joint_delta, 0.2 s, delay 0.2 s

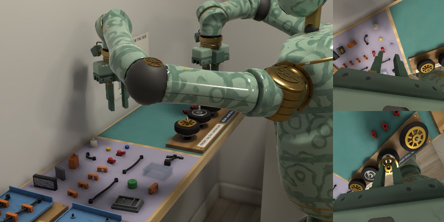R joints 125 12 -90 103 -105 109 -105, 429 9 115, -1 0 -100, -32 -95 0, 19. L joints 128 59 -96 99 148 -126 59, 519 334 131, 0 -1 -100, -43 -90 0, 29. Torso joints 195. Camera -271 1196 558, 55 -75 -36, -81 -59 -1

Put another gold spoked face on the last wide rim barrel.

R477501487513484479519491
